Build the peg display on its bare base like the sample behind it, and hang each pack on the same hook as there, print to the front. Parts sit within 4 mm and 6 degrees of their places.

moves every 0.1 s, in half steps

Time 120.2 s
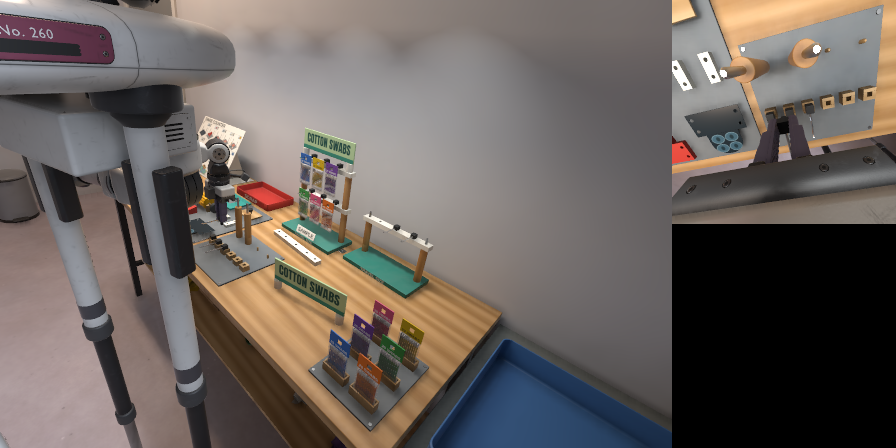C527 R421637496500600500571500430015e345581446

hold
R520486497
R544472493
R571462483
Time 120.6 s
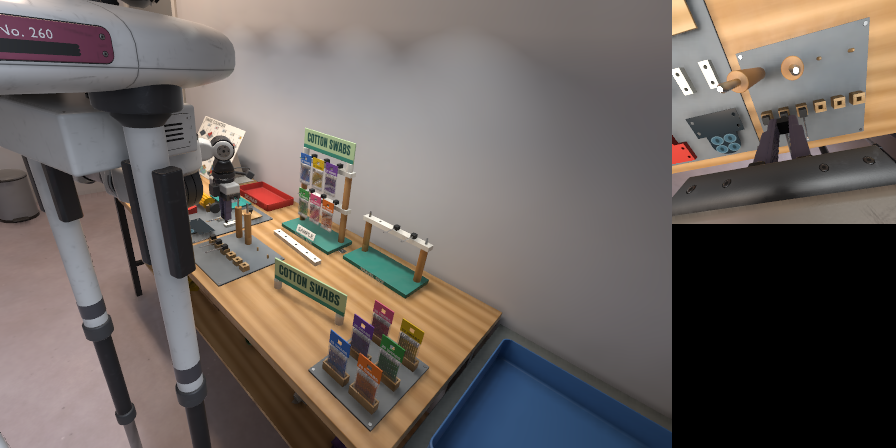C527 R425634495500600500571500430015e347580450

R588460475
R600464471
R606470472
R610474474e582488589
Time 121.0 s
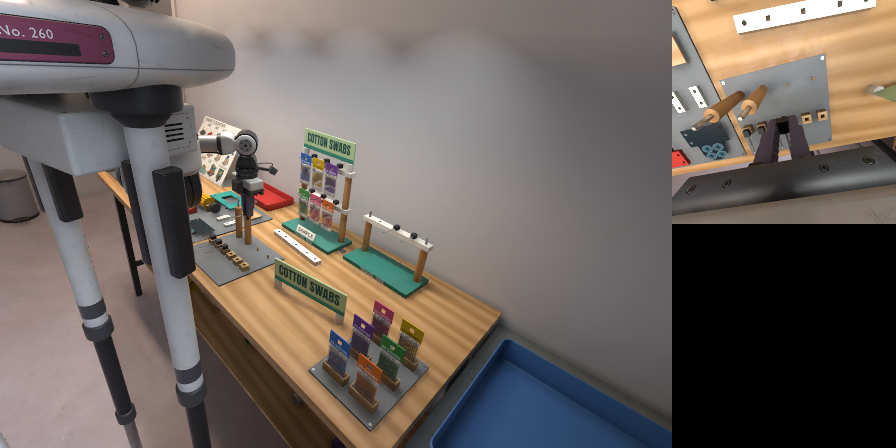C527 R445627490499600500571501430015e358575465

R611478479
R610480482
R611480486500502500500
R612484490
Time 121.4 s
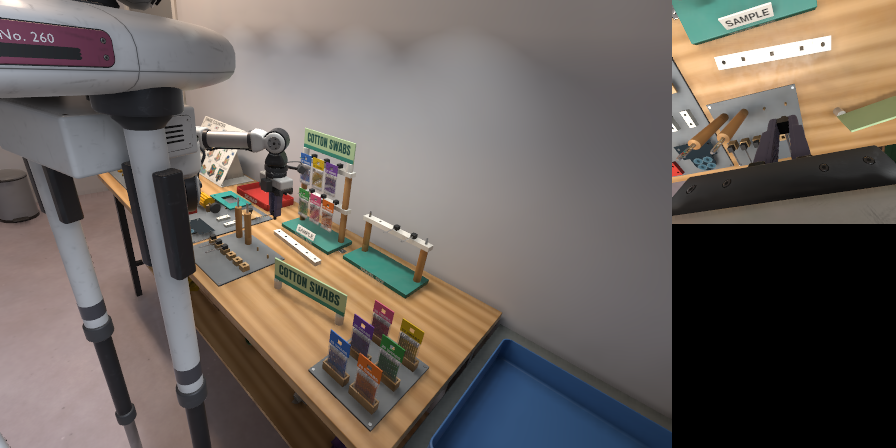C527 R471622485499600500570501429015e377572482

R613486492
R612488495
R613488499
R614488504
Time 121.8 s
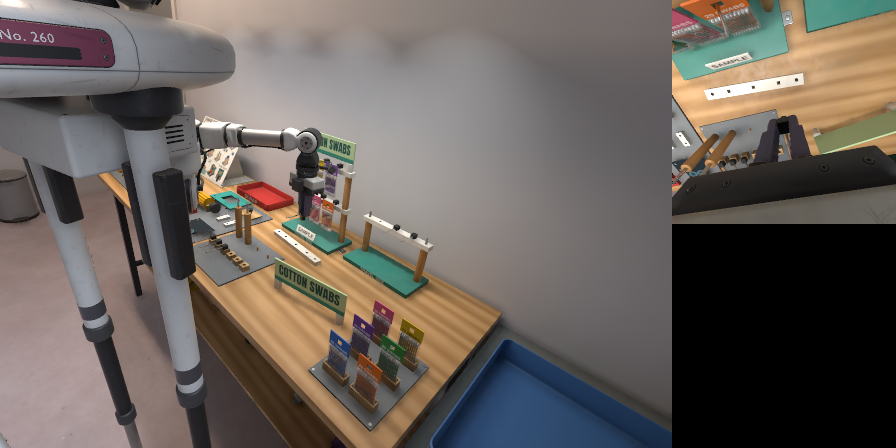C527 R494619485499600500570501429015e401568493

R612488505
R612490508499502498500
R611492510
R614494514
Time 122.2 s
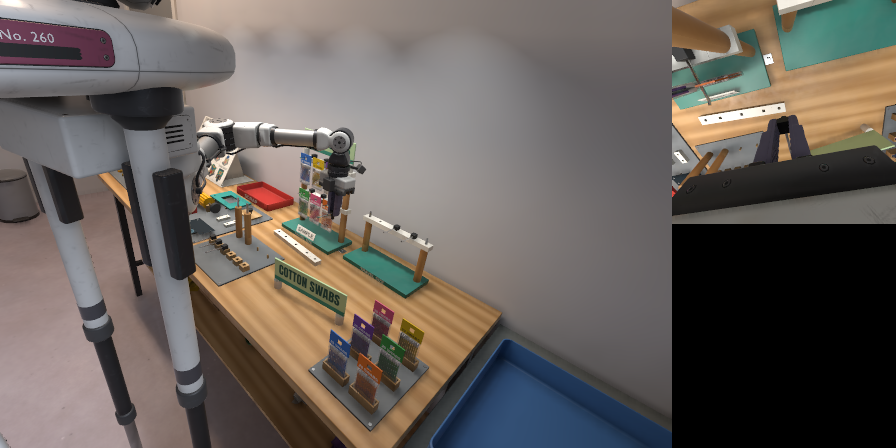C527 R517617486500600499570500429015e424566496

R613494516
R612496522
R611498523
R606502527
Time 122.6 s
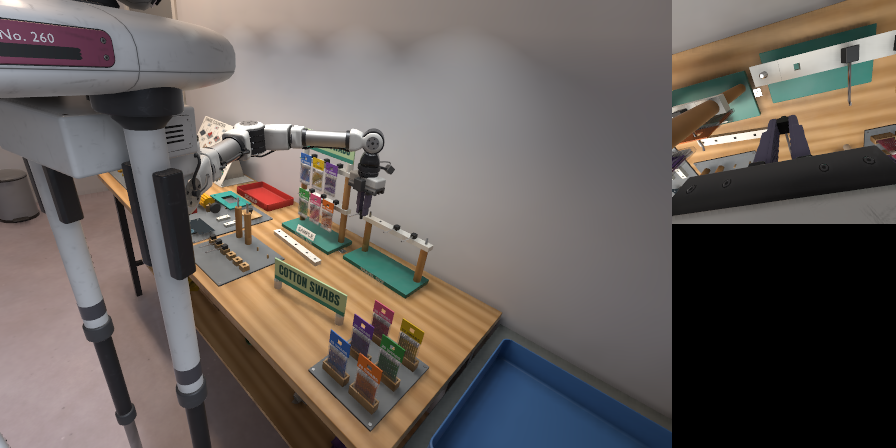C527 R540616490500600499570500429015e447565493

R597504528
R576508526
R555508522
R528506514501500502500
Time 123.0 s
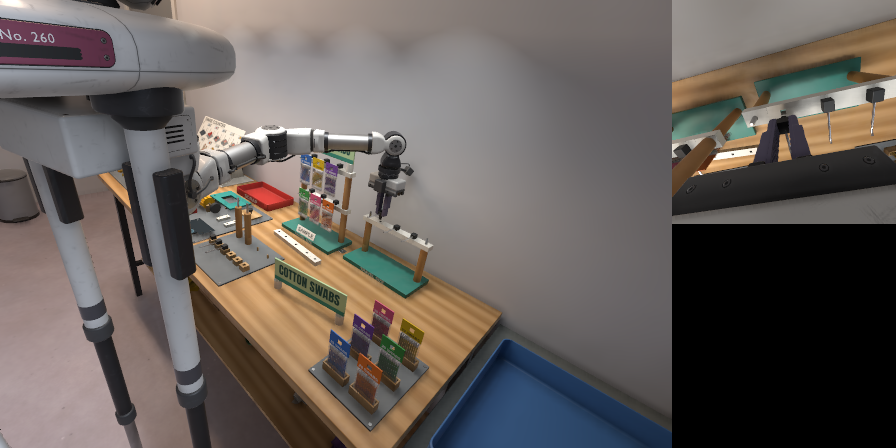C527 R555617495500600500570500429015e463566487

hold
hold
hold
hold
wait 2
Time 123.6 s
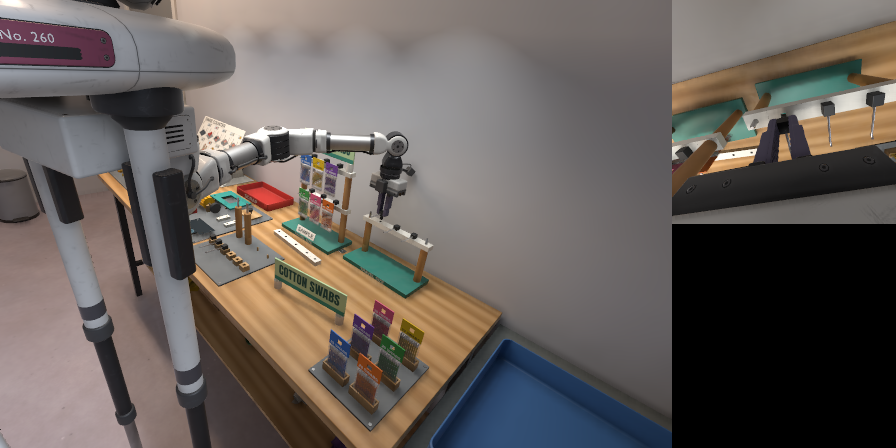C527 R555617495500600500570500428015e465566487

R498500501500502497500
R498502501502502496500
R498506501
R500510500
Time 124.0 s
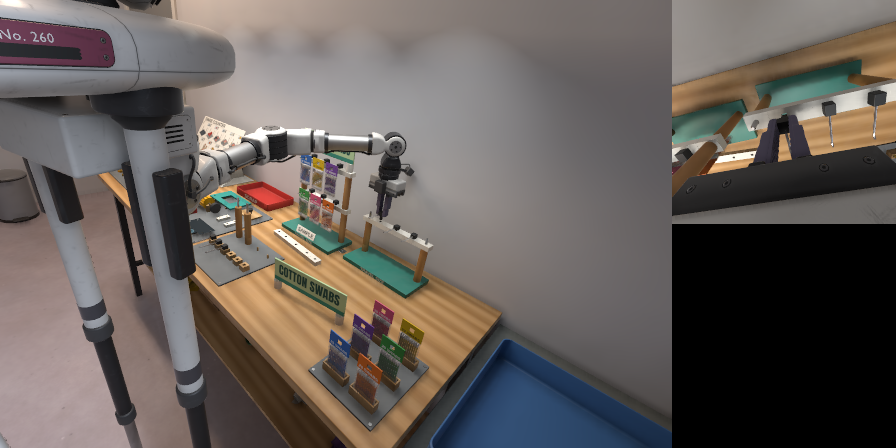C527 R555617495501600501569500428015e464566487

R500512500
R500512500
R500512500
R500512500
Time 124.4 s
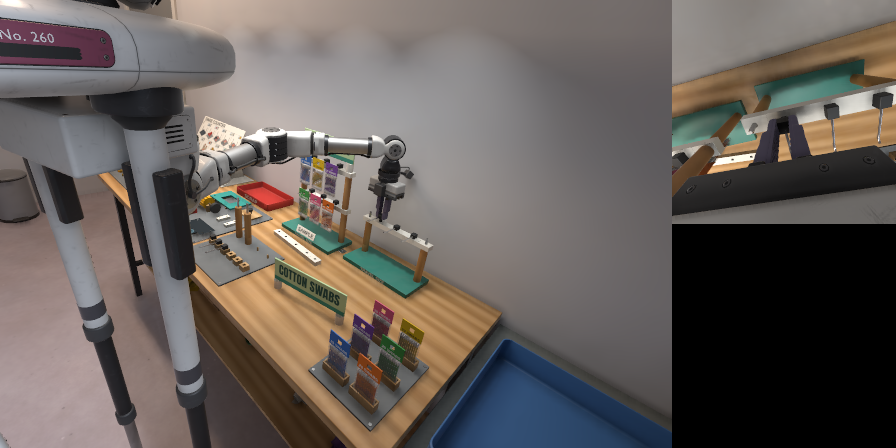C527 R555620495501600501569500428015e464567488

R500512500
R500512500
R500512500
R500512500
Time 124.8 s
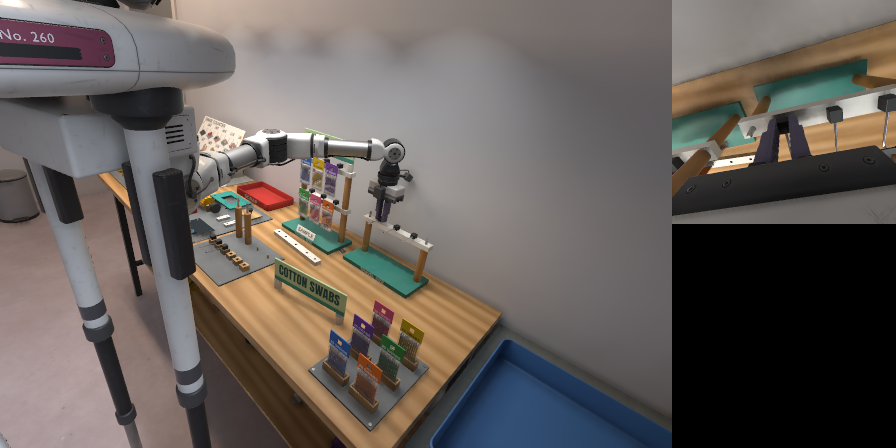C527 R555622495501600501569500428015e464568488

hold
hold
R500502500500500500515
hold
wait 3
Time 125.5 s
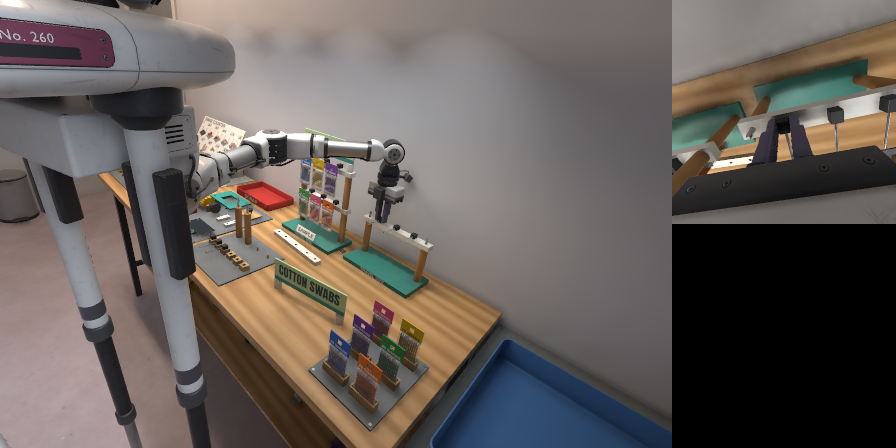C527 R555623495501600501569500428025e464569488

hold
R500500500
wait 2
R500484500500500500516
R496468498
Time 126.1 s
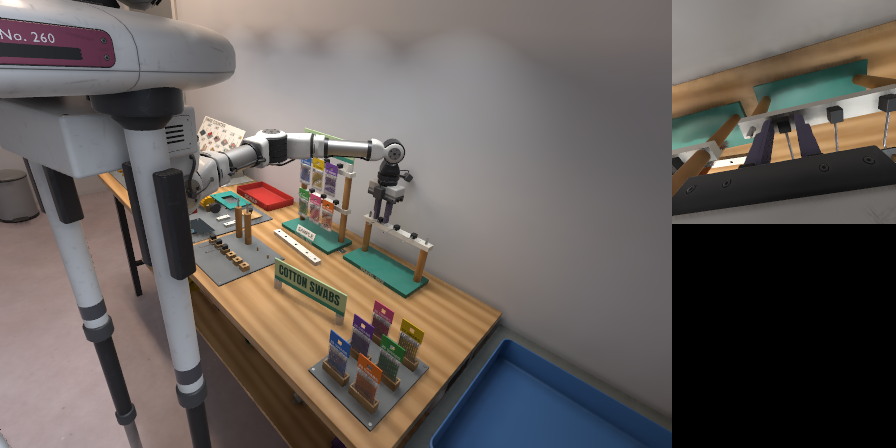C527 R555622495501600501569500428030e464569488

R471454487
R441452476e438482523
R414456471e415486530
R400464469500498500500
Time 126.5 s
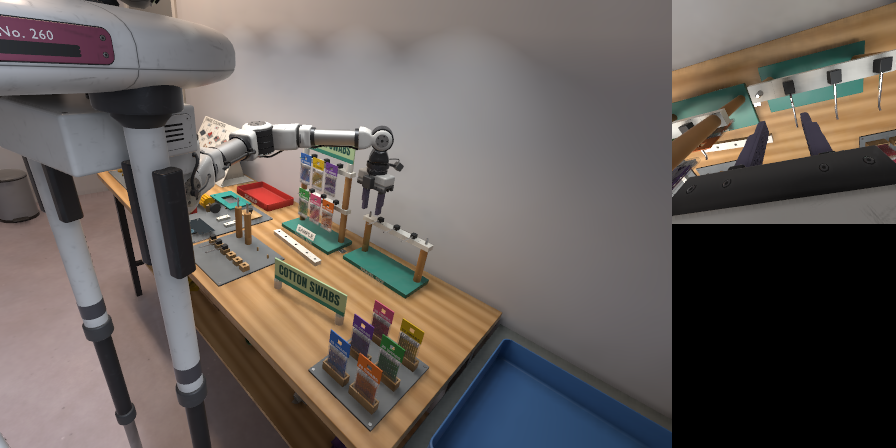C527 R542612490502600501569500428046e453565491

R391472473
R386478479
R383484486
R384486493
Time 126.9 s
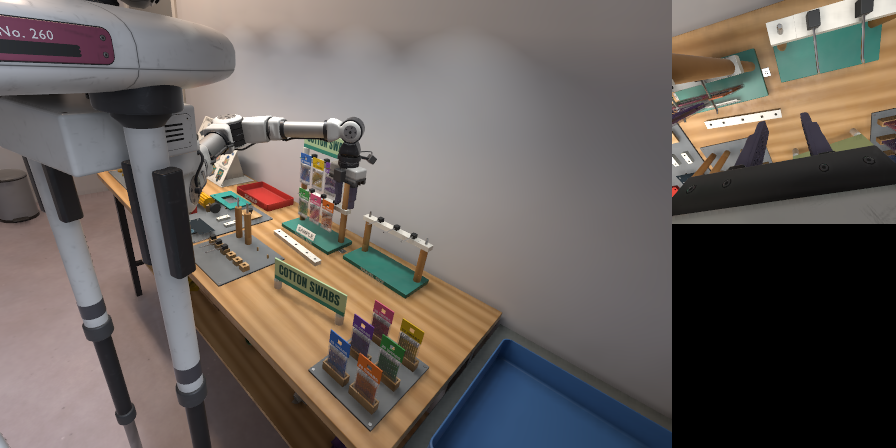C527 R522609486502600502570500428046e431563495

R384490500
R383494506
R382500512498498501500
R384504518
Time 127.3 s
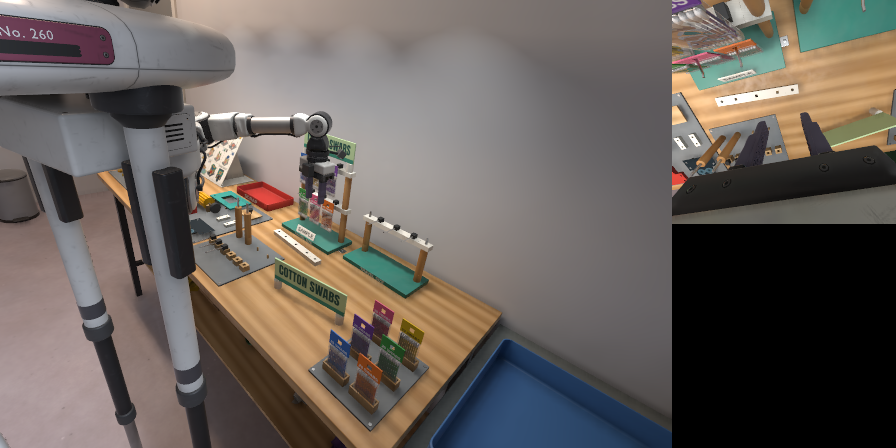C527 R495608488501600501571500429046e408563494

R385508522
R387512525e389502460
R388516530e392488450
R389518531e398494445
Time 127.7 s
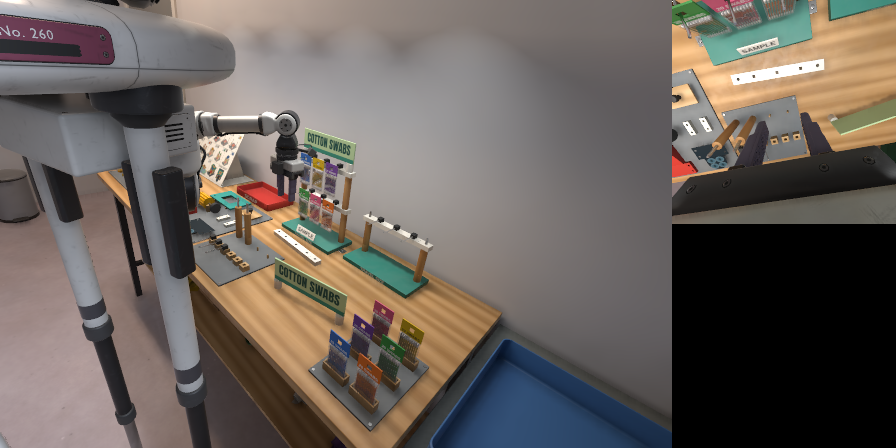C527 R472610494501600501571500429046e385564486

R392524532
R395528532498498501500
R398530530
R404530528
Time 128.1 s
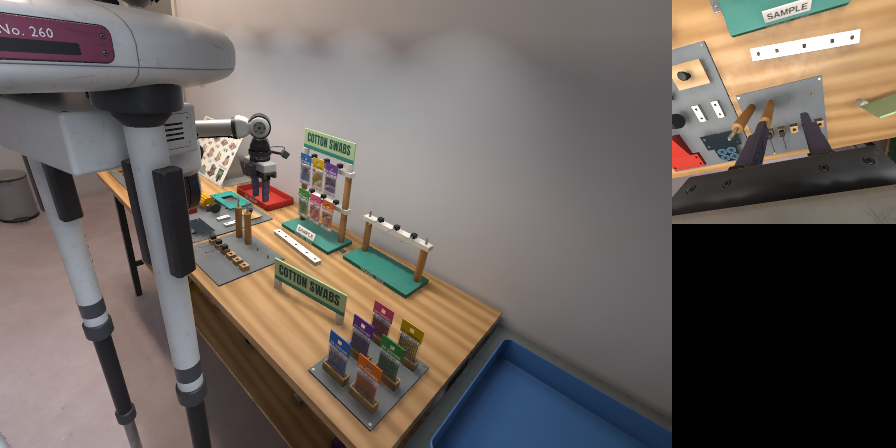C527 R451616500501600500571499430046e366568474

R424528521
R446522514
R473512507
R490504503
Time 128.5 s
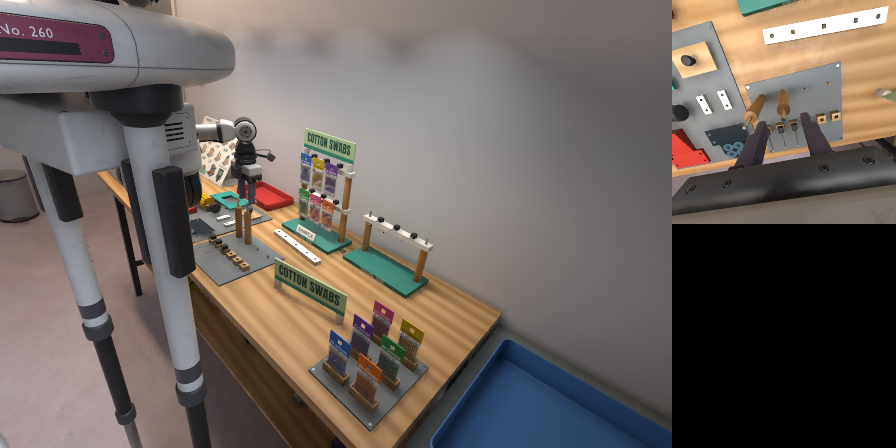C527 R441620502500600500571500430046e358571466

R498500501
hold
hold
R501514502
R501532502
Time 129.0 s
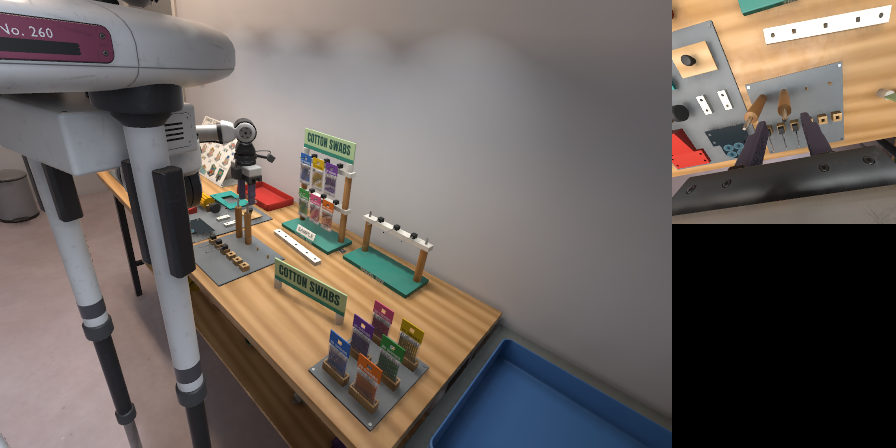C527 R441622503500600500571500430046e358571466

R503550500
R502560499
R502562499
R500560500
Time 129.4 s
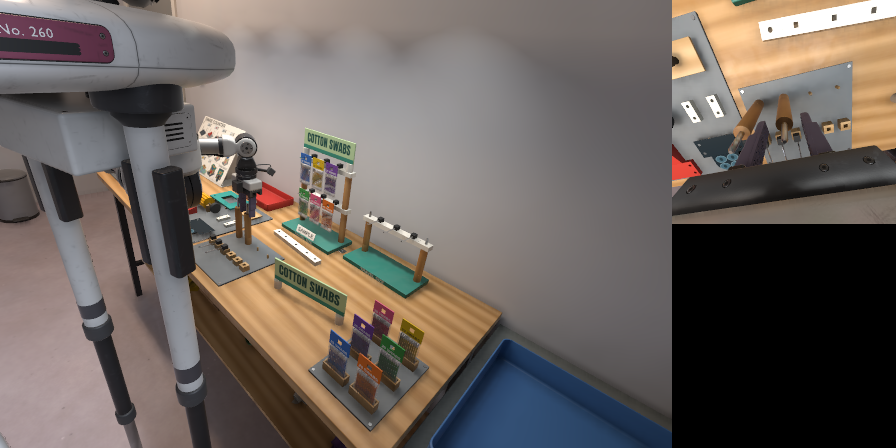C527 R441634503500600500571500430046e358577466

R500550500
R500538500
R500520500503500500500
hold
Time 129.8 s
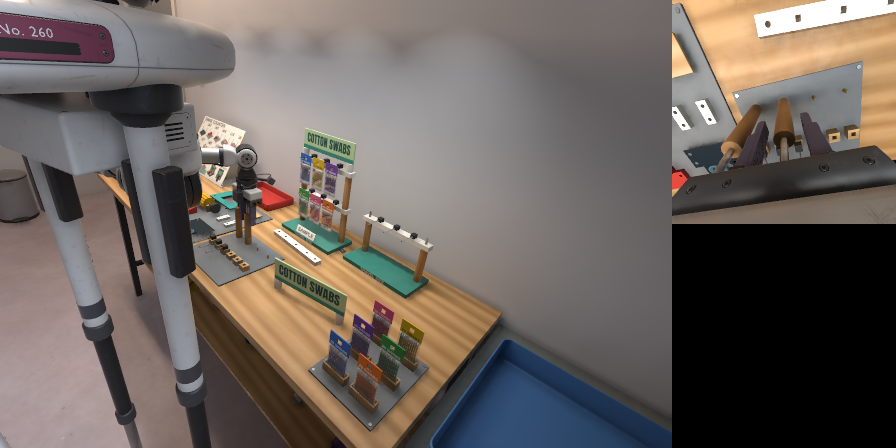C527 R441640503500600500571500430046e358580466

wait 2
R500500500500500500460
R500500500500500500460
R500500500500500500460
hold
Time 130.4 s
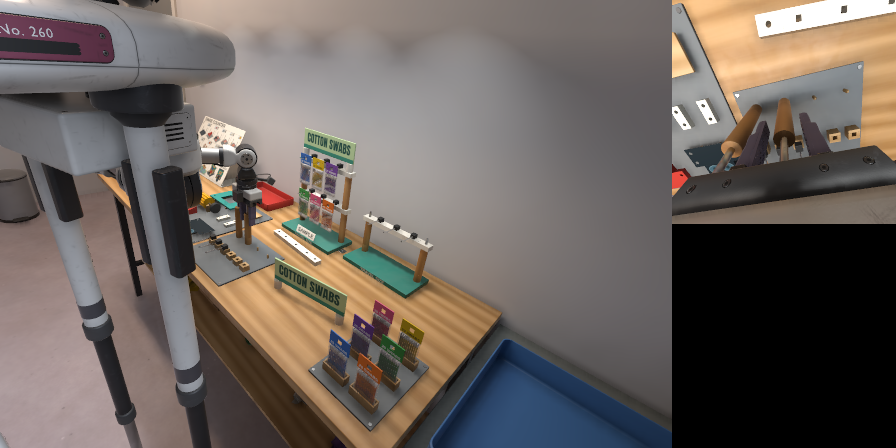C527 R441640503500600501571501430036e358580465

R500500500500500500464
hold
hold
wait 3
R500476500
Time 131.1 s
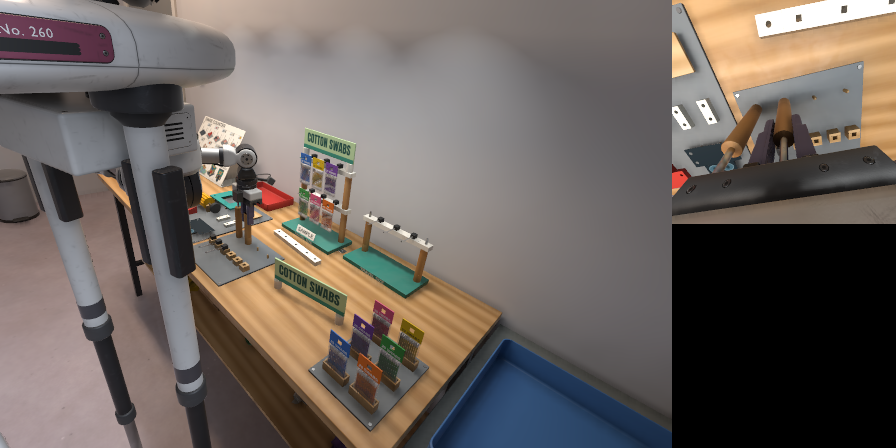C527 R441640503500600501571501430023e358580465

R507454500e505486506
R539444492e526482528
R574448483e550476552
R597454477
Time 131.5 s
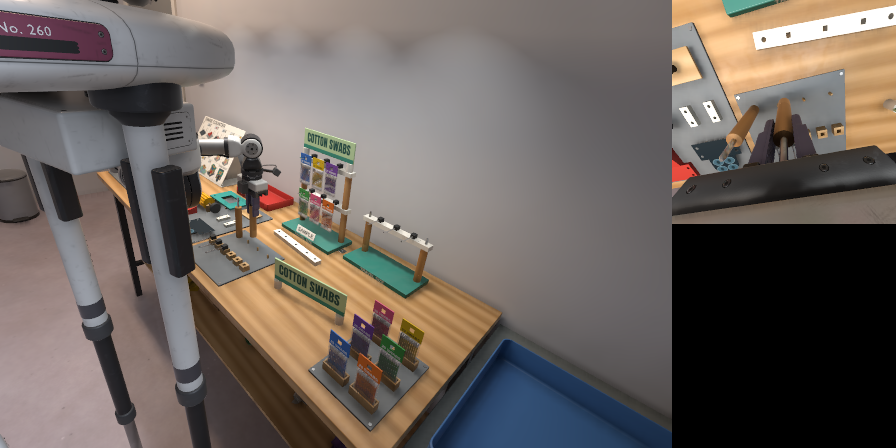C527 R448630501500600501571501430023e363576471

R602456473
R602458473
R603458475499502498500
R604460473
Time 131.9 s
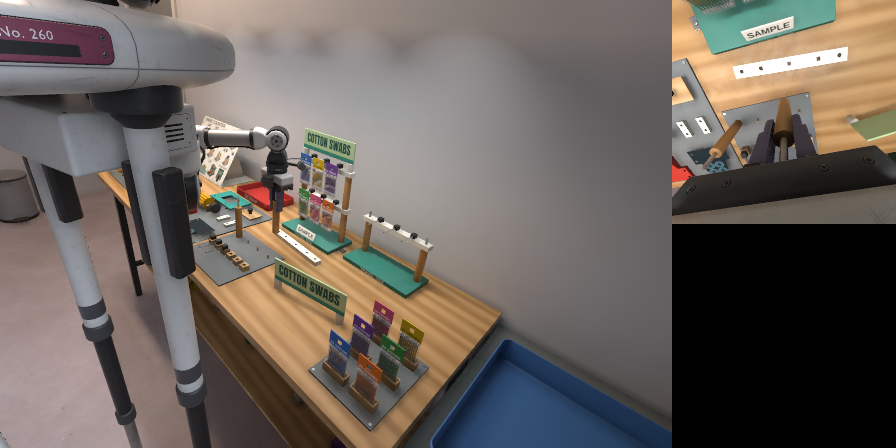C527 R469622496500600501571501429023e380571484

R605460471
R605462471500500500500
R603462472
R603464472
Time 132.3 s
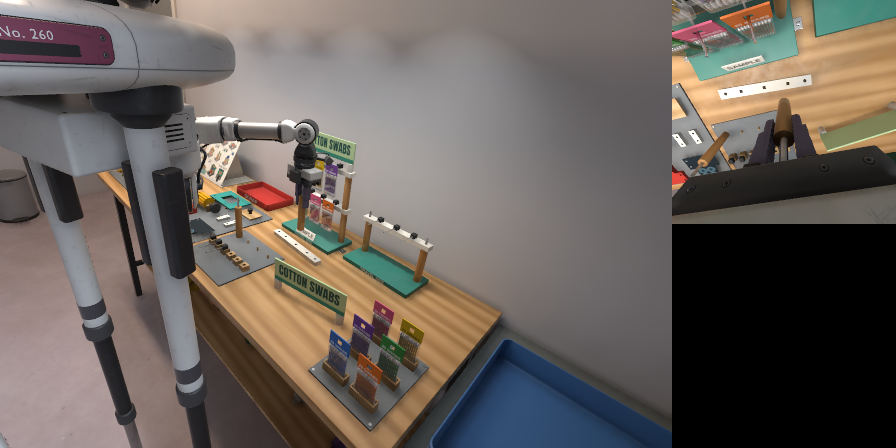C527 R491613490500600501571501429023e401565492

R605464471
R605464471
R604464469
R604464469
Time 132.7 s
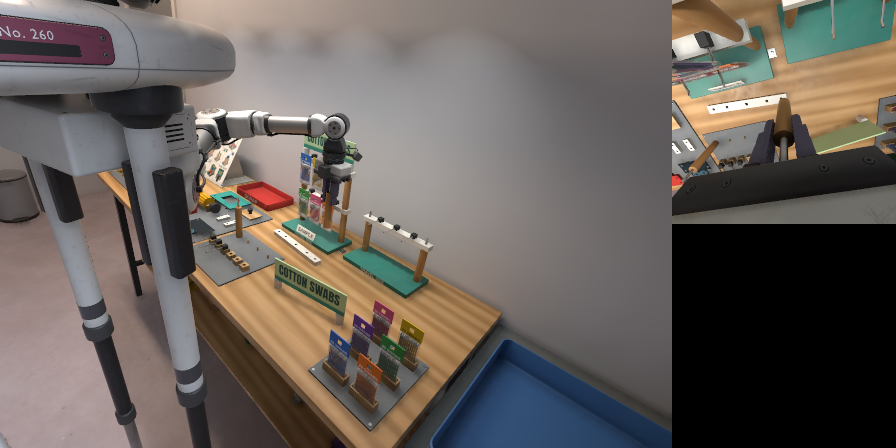C527 R513606483500600500571500429023e423559495

R605466468500502500500
R605468468
R605470468
R606472470
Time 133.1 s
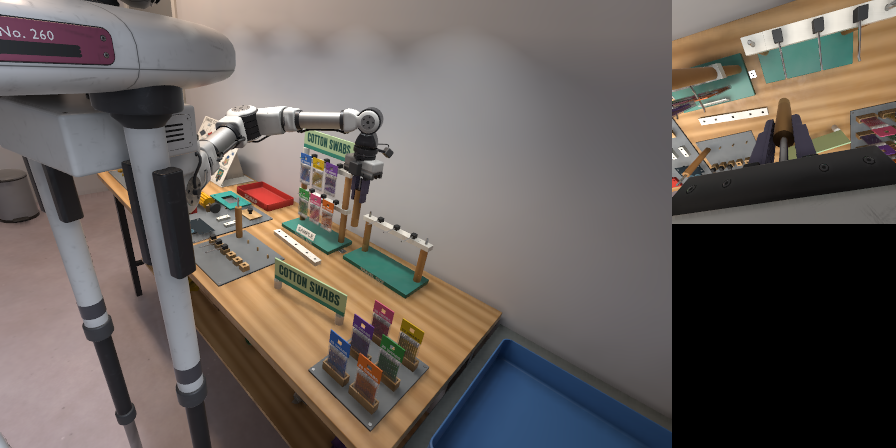C527 R534599477500600500570500429023e446555492

R608474468
R608476468
R607480467
R608486468
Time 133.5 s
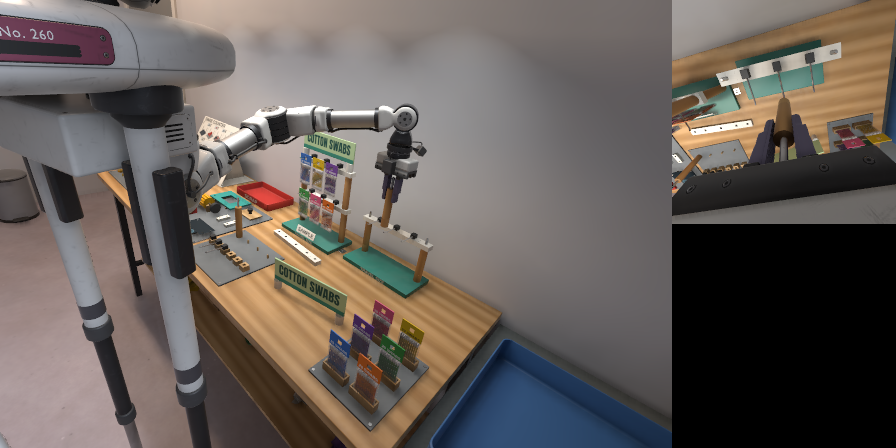C527 R556594470500600500570500429023e468552483

R609494470
R607502474500500500500
R601510479
R579514487
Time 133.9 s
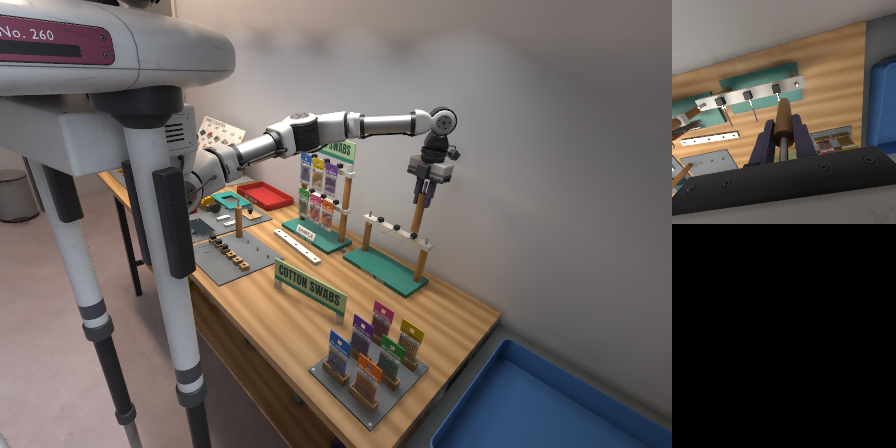C527 R578593464500600499570500429023e489553467

R557516493
R530510500
hold
hold
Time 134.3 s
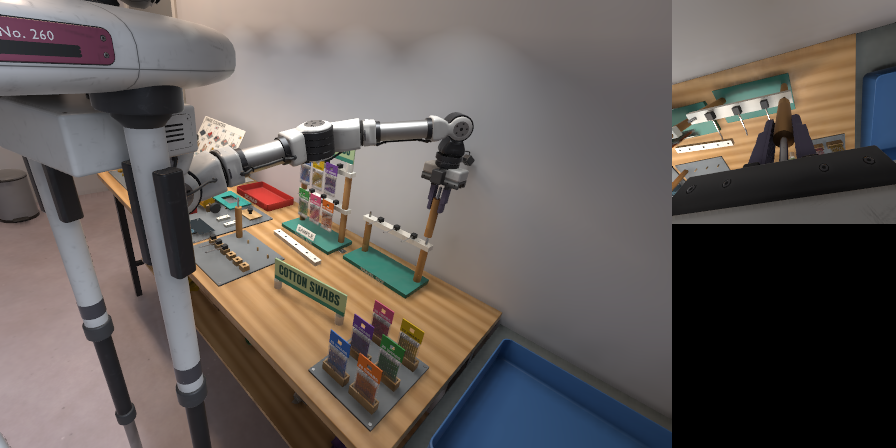C527 R586595463500600500570500429023e497554458

hold
R500500500
hold
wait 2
R502502499
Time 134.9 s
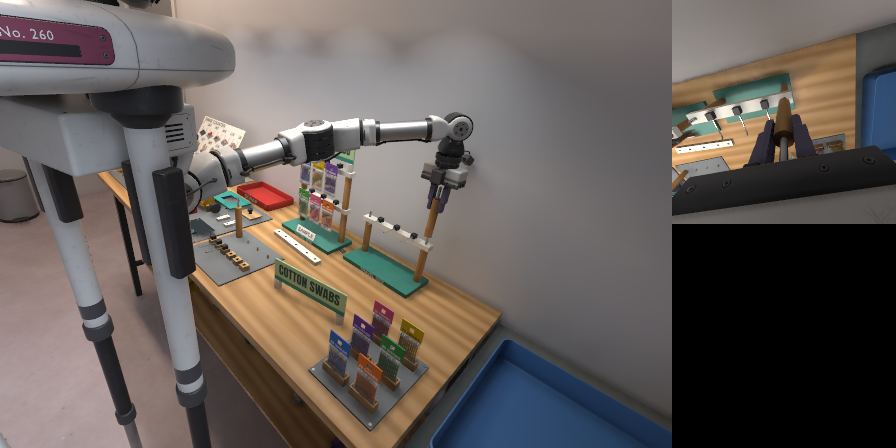C527 R586595463501600500570500429023e497554458

R502502496502500499500
R502504496503502498500
R502508499
R500512500
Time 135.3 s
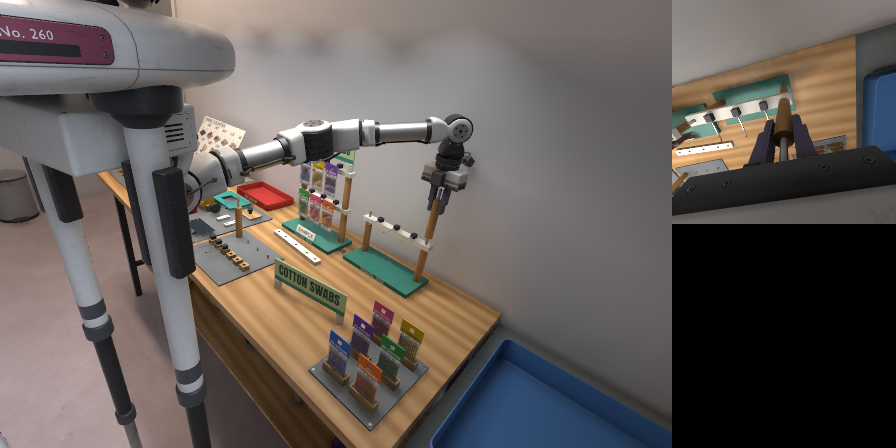C527 R586596462502600501569500428023e496554459

R500512500
R500510500
R500510500
R500512500
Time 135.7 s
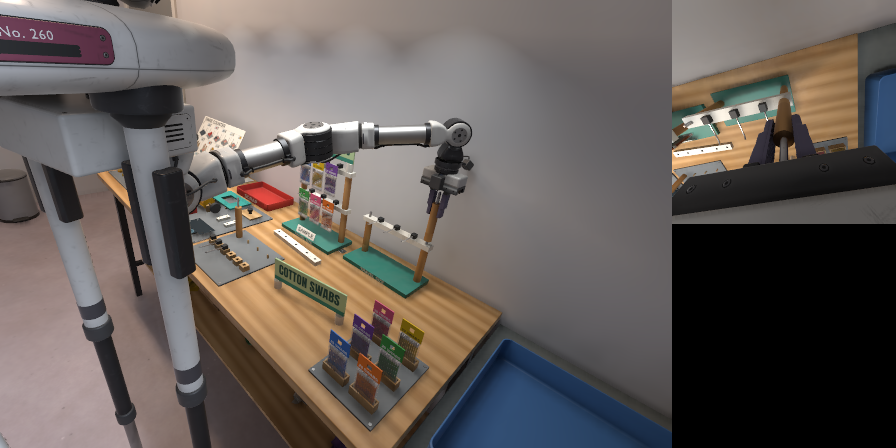C527 R586599462501600502569500428023e496556460

R500512500
R500512500
R500512500
R500512500
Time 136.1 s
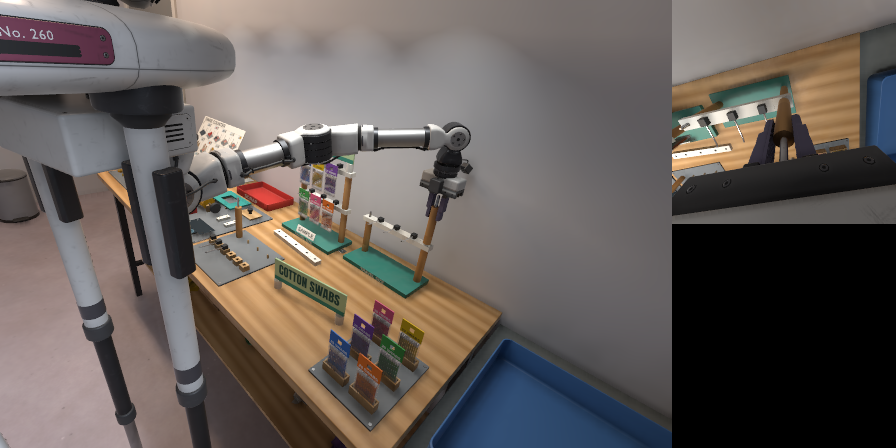C527 R586601463501600502569500428023e496557460

R500512500
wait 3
R500500500
hold
hold
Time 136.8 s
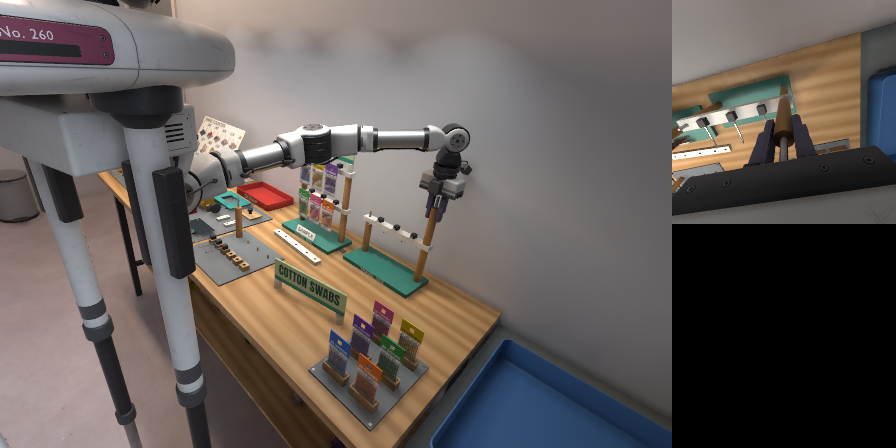C527 R586602462502600502569500428023e495557461

hold
R500502500500500500517
hold
hold
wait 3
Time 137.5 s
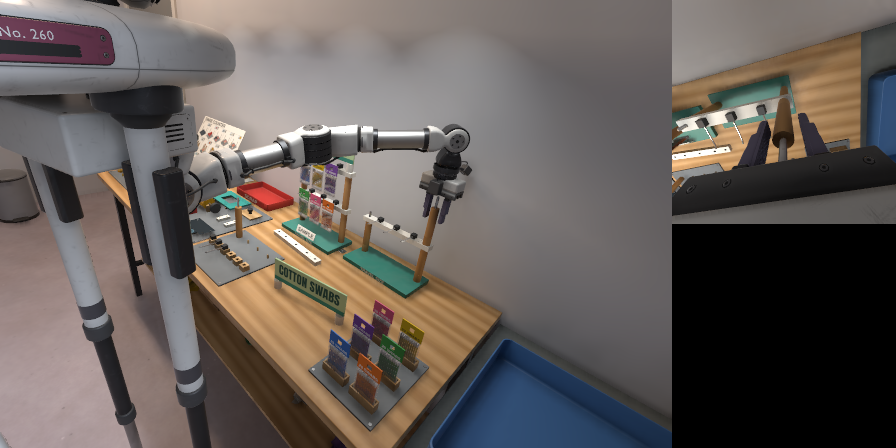C527 R586602462501600502569500428040e495557461

hold
hold
R495494494500500500506
R488488487
R480478480
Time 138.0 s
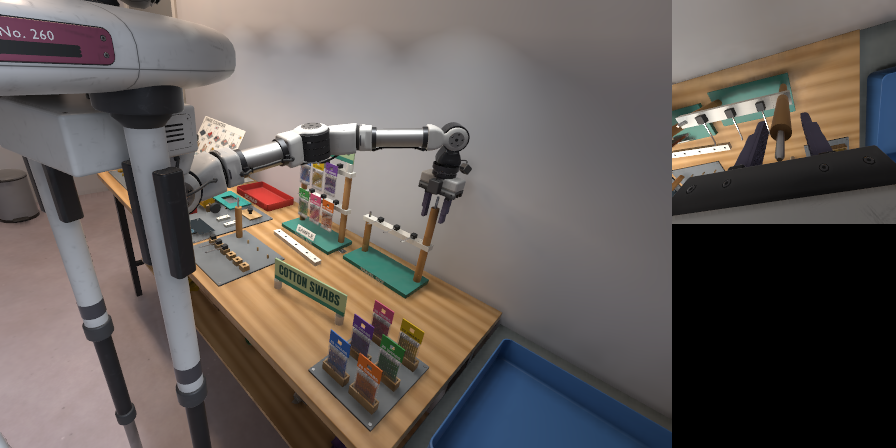C527 R584600461501600502569500428046e494557462

R469474478
R446478487
R422486505
R404498521
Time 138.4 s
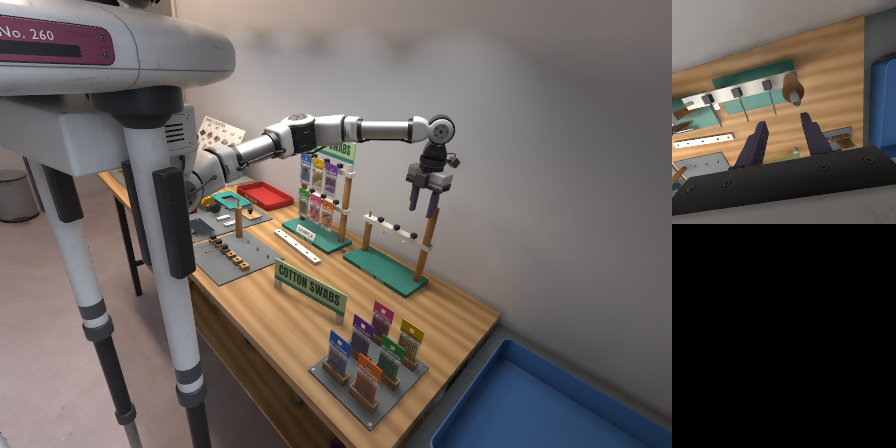C527 R572597459502600502569500428046e485554471

R397506528
R393510533498498501500
R391512534
R393514536
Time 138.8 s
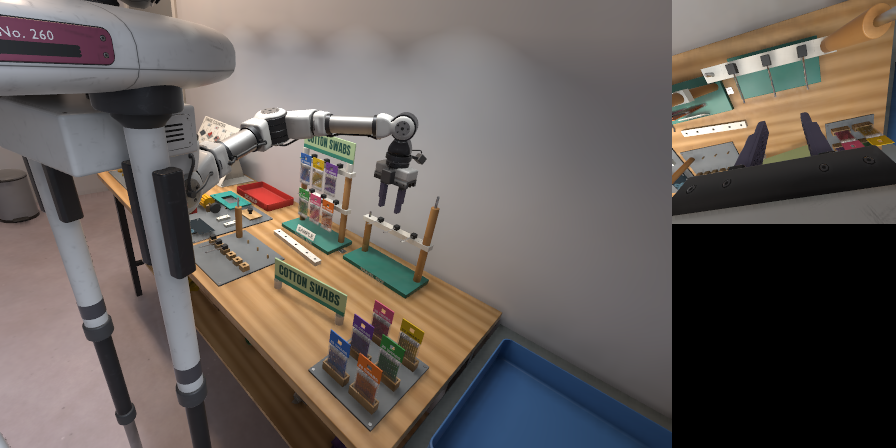C527 R551599466501600502570500429046e465554485

R395514537
R397516538498500501500
R395516539
R395516539
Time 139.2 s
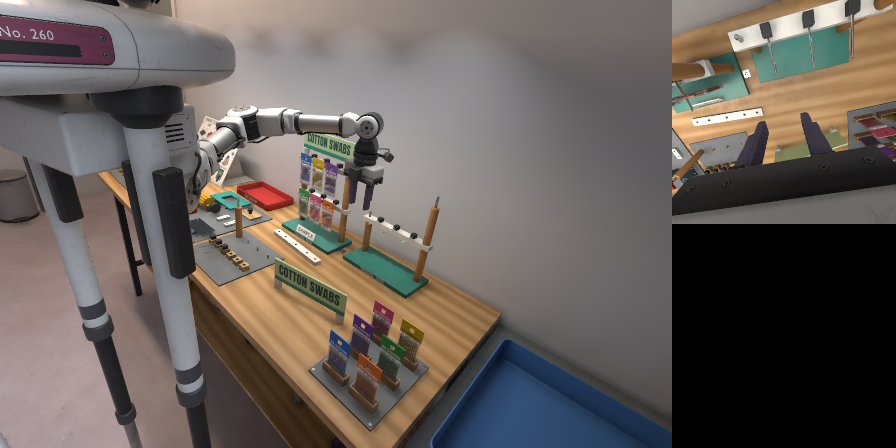C527 R529603474501600501570500429046e443555493

R397516538
R397518538
R397518538
R398518540
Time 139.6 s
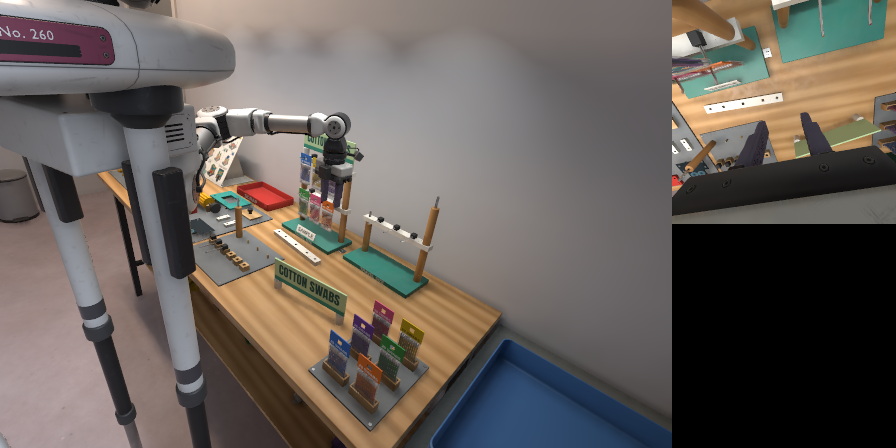C527 R508606482501600501570500429046e421558495

R398518540498498501500
R398518540
R397516543
R397516543
